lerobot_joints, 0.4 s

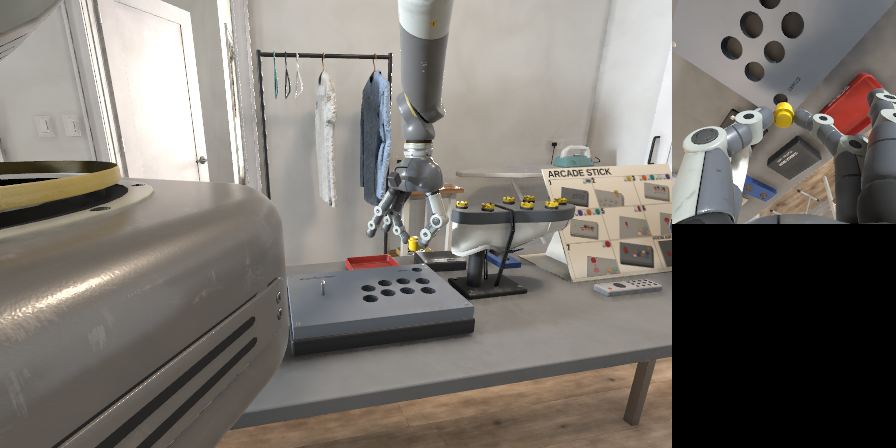R joints 19 62 25 67 -44 67 -77, 748 -64 144, -1 0 -100, 38 92 0, 21, tips 0 -24 175, 30 100 175, 0 21 177, -30 100 175. Torso joints 851. Base. Camera 10 -178 377, 89 37 -27, 38 -93 -2
{"j1.pos": 18.8, "j2.pos": 61.8, "j3.pos": 24.8, "j4.pos": 66.9, "j5.pos": -44.5, "j6.pos": 66.9, "j7.pos": -77.2, "grip.pos": 14, "thumb_x.pos": 0.0, "thumb_y.pos": -24.2, "thumb_z.pos": 175.4, "index_x.pos": 30.3, "index_y.pos": 99.8, "index_z.pos": 174.8, "middle_x.pos": 0.0, "middle_y.pos": 20.6, "middle_z.pos": 177.4, "ring_x.pos": -30.3, "ring_y.pos": 99.8, "ring_z.pos": 174.8, "t1.pos": 850.7, "forward.pos": 0.0, "left.pos": 0.0, "turn_left.pos": 0.0}

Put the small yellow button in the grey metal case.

{"j1.pos": 19.2, "j2.pos": 62.8, "j3.pos": 24.7, "j4.pos": 65.8, "j5.pos": -44.5, "j6.pos": 66.4, "j7.pos": -78.0, "grip.pos": 4, "thumb_x.pos": 0.0, "thumb_y.pos": -13.7, "thumb_z.pos": 172.2, "index_x.pos": 30.3, "index_y.pos": 99.7, "index_z.pos": 174.8, "middle_x.pos": 0.0, "middle_y.pos": 4.6, "middle_z.pos": 171.5, "ring_x.pos": -30.3, "ring_y.pos": 99.7, "ring_z.pos": 174.8, "t1.pos": 850.7, "forward.pos": 0.0, "left.pos": 0.0, "turn_left.pos": 0.0}
